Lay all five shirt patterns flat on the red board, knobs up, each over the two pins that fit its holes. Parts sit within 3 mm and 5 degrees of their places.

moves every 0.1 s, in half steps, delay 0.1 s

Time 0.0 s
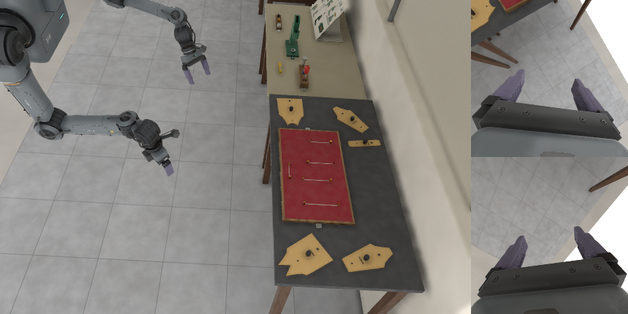C551 R444798482513598514565503424094e350756491 L472804617535588467431500428094e378728661

hold
B501501498
B503502492
B506504484
B510506475
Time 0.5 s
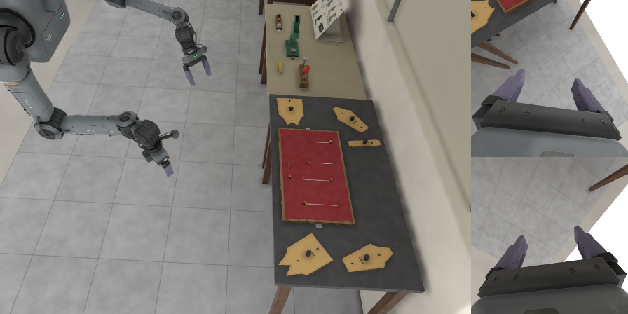C551 R443798480513598514563503422094e350756491 L475804614534588466429500430094e382728661

B513507467
B516509460
B519511453
B521512447
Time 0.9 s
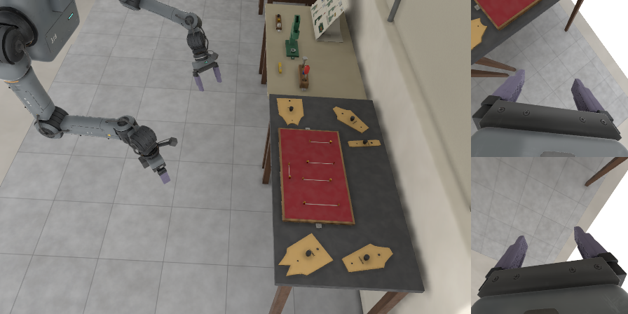C551 R441798469515598512551503414094e351756493 L492804598529588462420500440094e403728658

B523513441
B525514436
B528515431
B530516427
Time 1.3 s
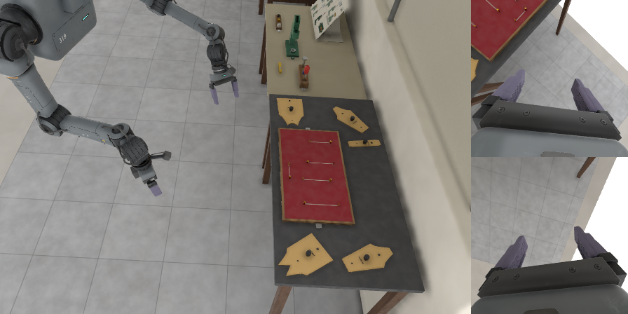C551 R437798457517598509536503407094e352756496 L509804574522588457411500455094e435728648

B531516424
B531516422
B532517420
B532517419
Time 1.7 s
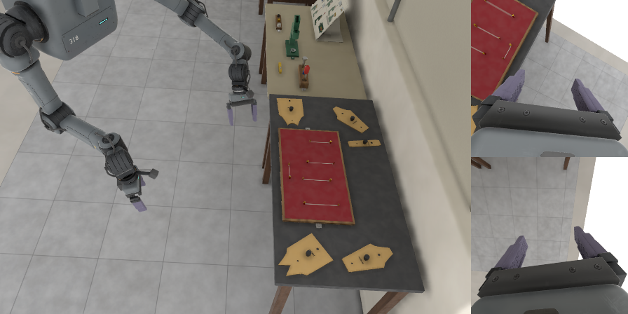C551 R427798441519598505512503401094e354756500 L525804537511588453402500478094e472728626

B532517419
B532517421
B531517423
B530516425
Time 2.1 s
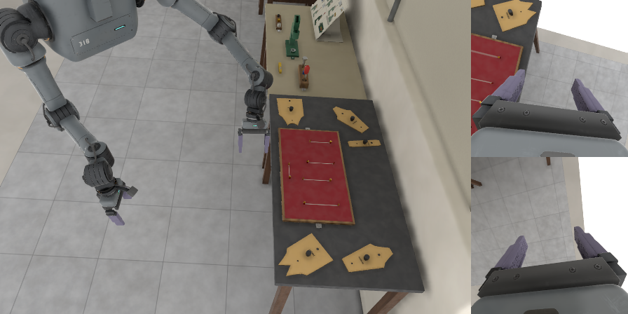C551 R413798427519598500487503401094e357756503 L532804497499588452400500503094e502728596

B529515428
B527515432
B525514438
B522513443
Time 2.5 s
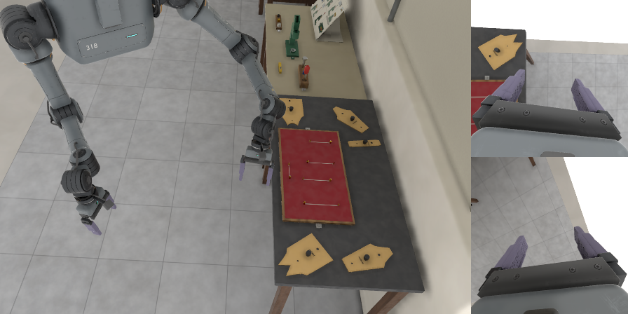C551 R399798419519598496467503406094e360756504 L530804462489588453403500524094e522728565

B520511449
B517510456
B514508464
B512507471
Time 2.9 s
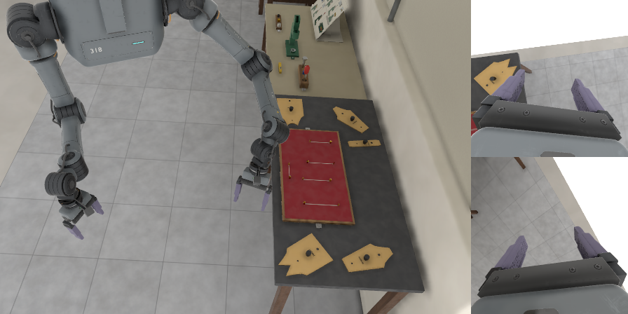C551 R388798415518598493453503412094e362756505 L524804438482588456408500538094e531728543

B509505478
B505503486
B501502494
hold
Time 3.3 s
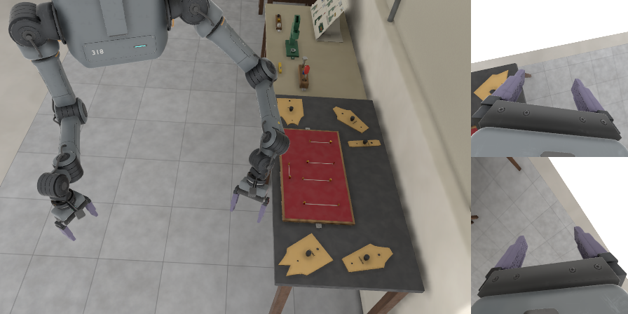C551 R385798414518598493450503414094e363756505 L522804432480588456409500542094e533728535

hold
hold
hold
hold
L503500500
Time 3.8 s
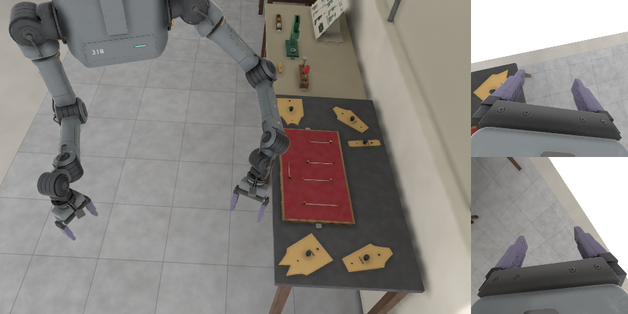C551 R386798414518598493450503414094e363756506 L522804432480588456409500541094e533728536

L509496497503494500500
L526490494506484499500
L545484488507472497500
L565476484508460496500
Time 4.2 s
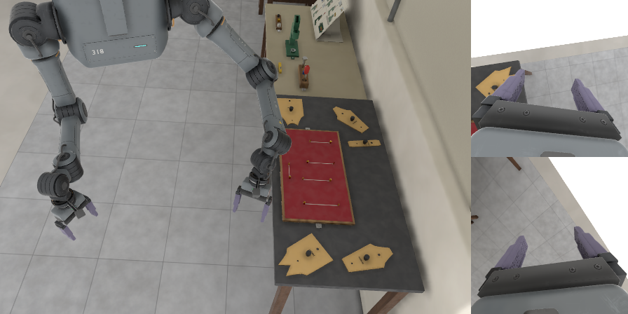C551 R386798414518598493450503414094e363756506 L528802431486589457405500530094e534728534

L580466483509448497500
L592458484509438497500
L601448485507430493500e512476469
L607440489503426492500e513472470
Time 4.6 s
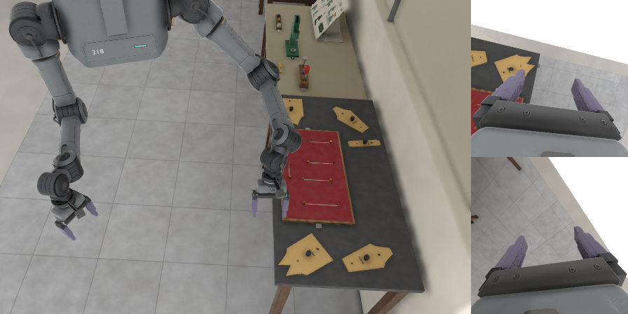C551 R386798414518598493450503414094e363756506 L551791427512592463403503477094e536724528

L609430493500424493500e512472469
L605426500496422492500e510472468
L597424504491424492500e509474472
L588426510490430490500e508474474
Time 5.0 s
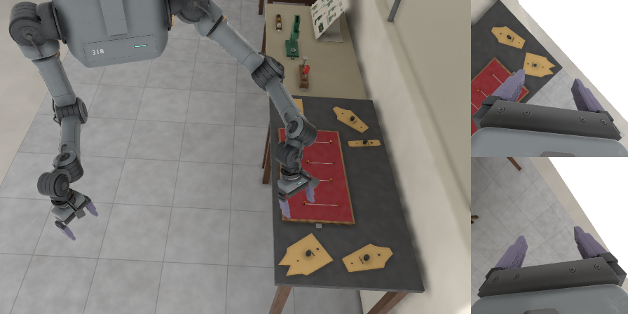C551 R386798414518598493450503414094e363756506 L571777427533590472427506432094e538718522

L577430512490436490500e507476476
L562436512489444492500e505478479
L548448511489456492500e503482485
L535462510490468493500e504486491
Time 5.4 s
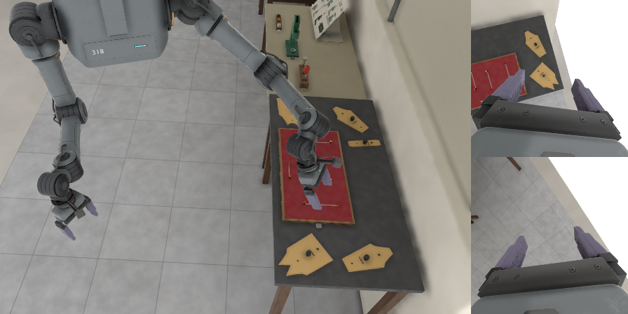C551 R386798414518598493450503414094e363756506 L585763430549585482462502408094e539713518

L521476505495480497500
L510490502498492499500
hold
hold
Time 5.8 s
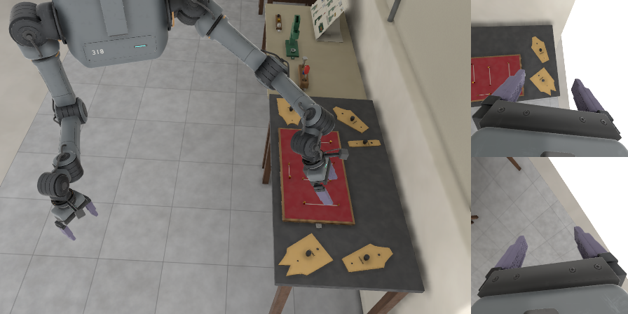C551 R386798414518598493450503414094e363756506 L589760431552584484471500404094e540712517

hold
hold
R500502500 L500502500
R500508500e500506500 L500508500e500508500
R500514500e500514500 L500514500e500516500
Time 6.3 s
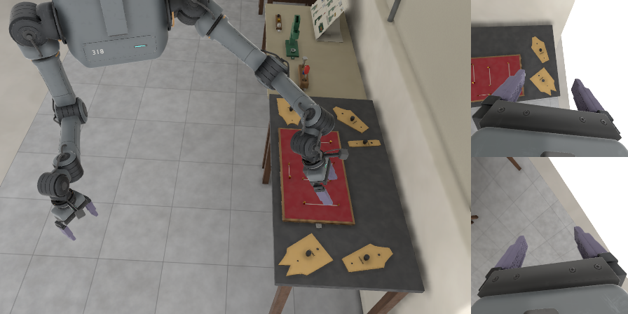C551 R386799414518598493450503414094e363756506 L589761430552584484471500404094e540712517

R500520500e500522500 L497520500e500522500
R500524500e500528500 L498526499e500526500
R500532500e498534499 L500532500e500532500
R500538500e500538500 L502538501e500538500
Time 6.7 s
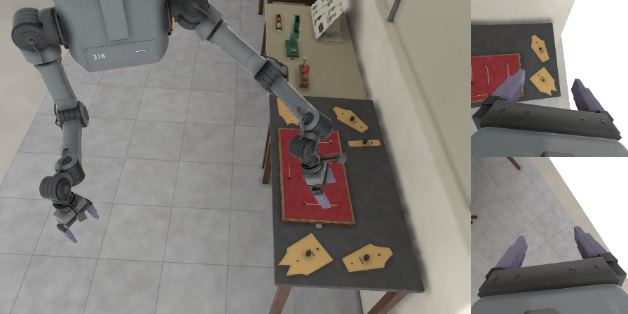C551 R386806414518598493450503414094e363762506 L588768430552584484470500404094e540718517

R500544500e502540501 L500542500e500542500
R500548500e503540502 L500548500e500542503
R500548500e503540502 L500548500e500542503
R500544500e502540501 L500544500e500542503
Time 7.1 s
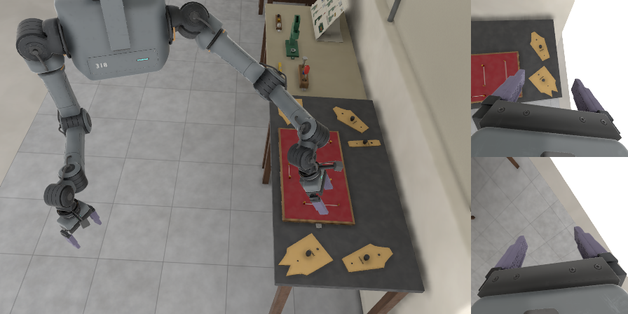C551 R386815414518598493450503414094e364771506 L588777430552584484470500404094e540728517

R500540500e500540500 L500540500e500540500
R500540500e500540500 L500542500e500540500
R500542500e500540500 L500542500e500540500
R499538502e498540499 L500538500e500540500
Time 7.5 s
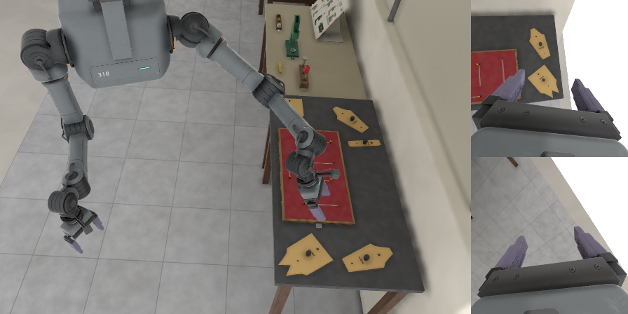C551 R386825414518598493450503414094e364780506 L588786430552584484470500404094e540737517

R500538500e498540499 L500538500e500540500
R500542500e500540500 L500542500e500540500
R500540500e500540500 L500540500e500540500
R500536500e500540500 L500536500e500538500
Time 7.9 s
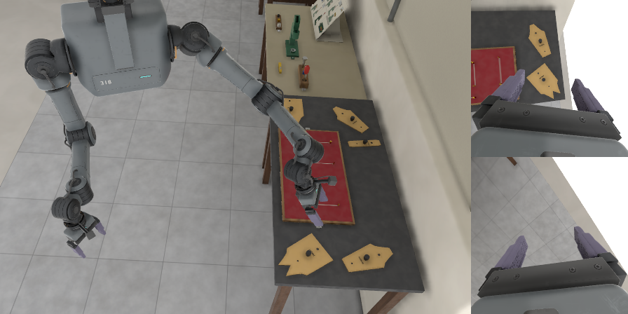C551 R386835414518598493450503414094e364789506 L588796430552584484470500404094e540746517

R500540500e500540500 L500540500e500540500
R500540500e500540500 L500540500e500540500
R500538500e500540500 L500540500e500540500
R500538500e500540500 L500538500e500540500
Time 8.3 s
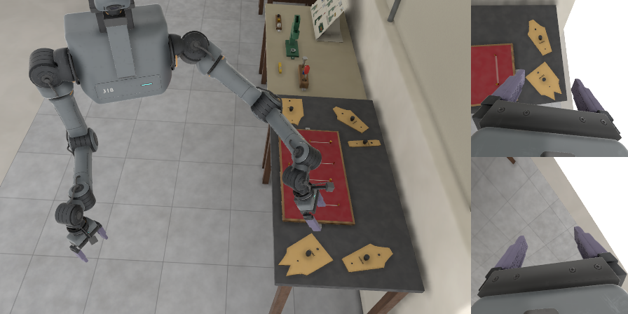C551 R386842414518598493450503414094e364798506 L588804430552584484470500404094e540754517

R500538500e500540500 L500538500e500540500
R500542500e500540500 L500540500e500540500
R500542500e500540500 L500542500e500540500
R500540500e500540500 L500540500e500540500
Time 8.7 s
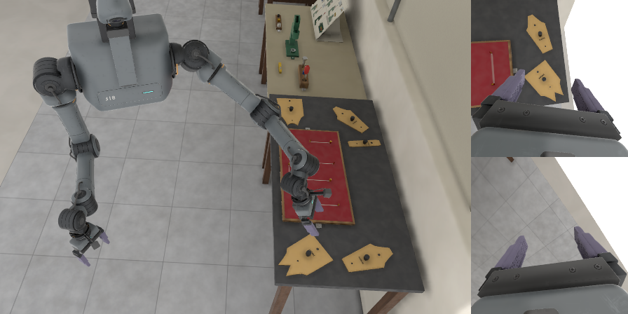C551 R386852414518598493450503414094e364807506 L588813430552584484470500404094e540763517

R500538500e500540500 L500538500e500540500
R500540500e500540500 L500540500e500540500
R500540500e500540500 L500540500e500540500
R500538500e500540500 L500538500e500540500
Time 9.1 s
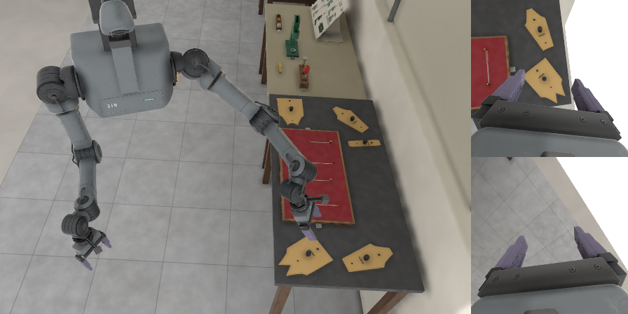C551 R386860414518598493450503414094e364816506 L588822430552584484470500404094e540772517

R500540500e500540500 L500540500e500540500
R500540500e500540500 L500540500e500540500
R500540500e500540500 L500540500e500540500
R500540500e500540500 L500540500e500540500
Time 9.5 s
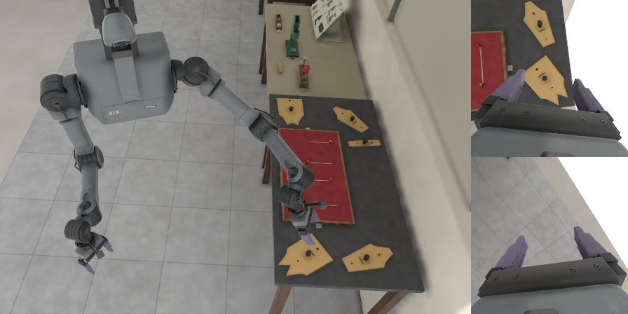C551 R386869414518598493450503414094e364825506 L588831430552584484470500404094e540781517

R500540500e500540500 L500542500e500540500
R500540500e500540500 L500540500e500540500
R500538500e498540499 L500538500e500540500
R500540500e500540500 L500538500e500540500
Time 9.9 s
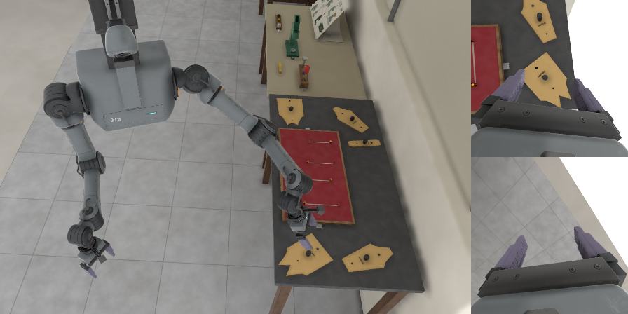C551 R386878414518598493450503414094e364834506 L588840430552584484470500404094e540790517

R500540500e500540500 L500540500e500540500
R500540500e500540500 L500540500e500540500
R500538500e500540500 L500540500e500538500
R500540500e500540500 L500540500e500538500
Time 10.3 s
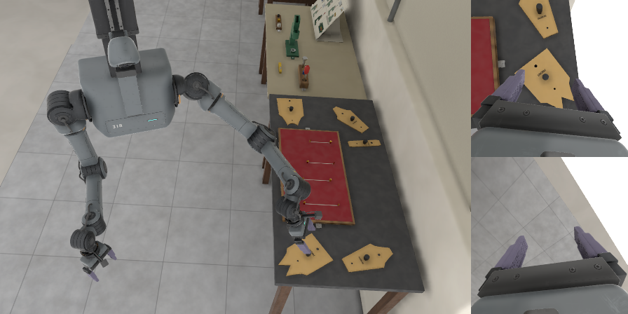C551 R386887414518598493450503414094e364843506 L588849430552584484470500404094e540799517

R500540500e500540500 L500540500e500540500
R500538500e498540499 L500536500e500540500
R500532500e496540499 L500532500e501538498
R500524500e494538498 L500526500e500534497
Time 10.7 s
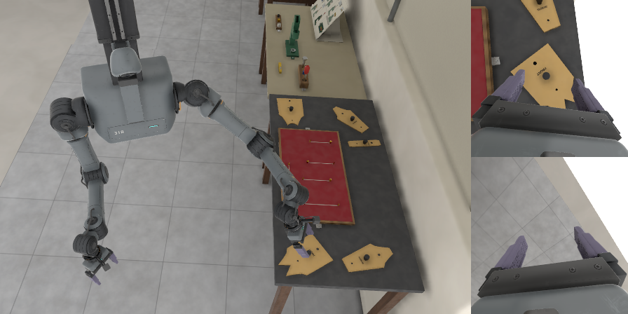C551 R386896414518598493450503414094e364852506 L588858431552584484470500404094e540808517

R500518500e496526499 L500518500e500526497
R500512500e500514500 L500512500e500514500
R500508500
hold
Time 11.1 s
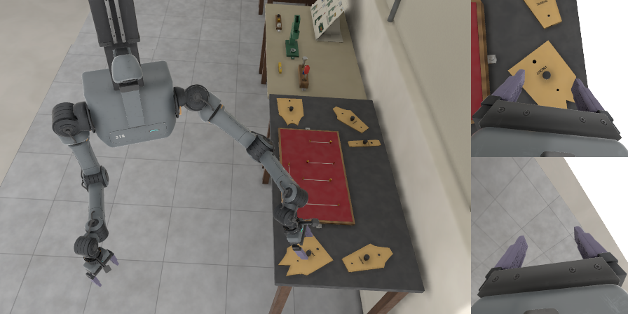C551 R386898414518598493450503414094e363856506 L588860431552584484470500404094e540812517

hold
hold
L504512501501500498460
L510524500501500498460
L514538500500500500460
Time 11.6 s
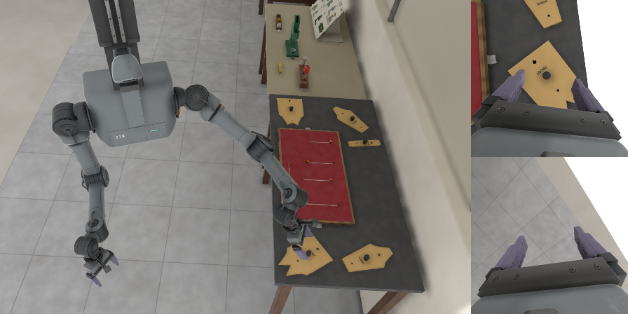C551 R386898414518598493450503414094e363856506 L589861430552584484470501404094e540812517

L517550500
L518550498498500499500
L514540498498500499460
L509528497500500500470
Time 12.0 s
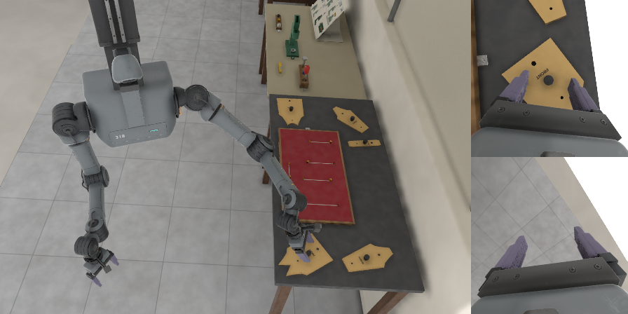C551 R386898415518598493450503414094e363856506 L593871430552584484471500404065e540812518

L505516496
L501508498
hold
hold
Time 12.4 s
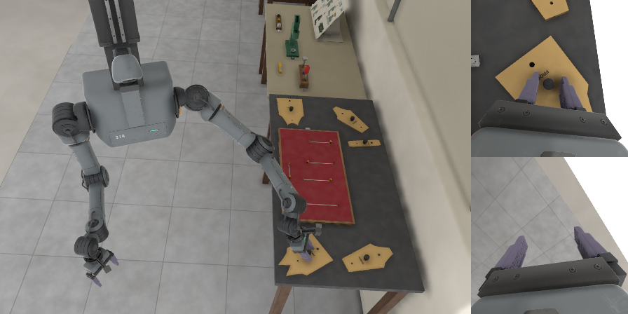C551 R386898414518598493450503414094e363856506 L594875430552584484471500404042e540812518

L500500500500500500460
L500500500500500500460
L500500500500500500472
hold
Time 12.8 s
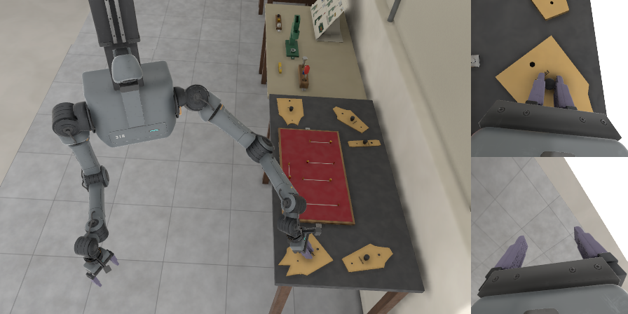C551 R386898414518598493450503414094e363856506 L594875430552584484471500404021e540812518

hold
hold
L500490500
L500476500
L501458498
